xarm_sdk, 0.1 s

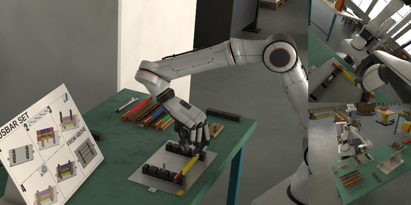R 402 245 944, -8 -1 -100, -91 -42 8, 15, tips 21 49 177, 34 85 179, 9 84 178, -14 58 93, -30 56 83. Base. Camera -545 1387 1772, 64 -65 -41, -70 -72 4
arm.set_servo_cartesian([401.6, 245.4, 944.2, 175.4, 1.4, -65.4])
arm.set_gripper_position(91)
arm.move_thumb(21.2, 48.6, 176.8)
arm.move_index(34.1, 84.5, 178.6)
arm.move_middle(8.9, 84.4, 178.4)
arm.move_ring(-14.2, 57.5, 92.7)
arm.move_little(-30.3, 55.7, 83.4)
base.move(0.0, 0.0, 0.0)

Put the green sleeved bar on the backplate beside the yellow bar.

arm.set_servo_cartesian([423.8, 229.8, 961.5, 175.3, 0.7, -49.4])
arm.set_gripper_position(92)
arm.move_thumb(21.2, 48.1, 176.1)
arm.move_index(34.1, 84.8, 178.6)
arm.move_middle(8.9, 85.0, 178.5)
arm.move_ring(-14.3, 57.6, 93.0)
arm.move_little(-29.7, 55.7, 84.7)
base.move(0.0, 0.2, 0.0)
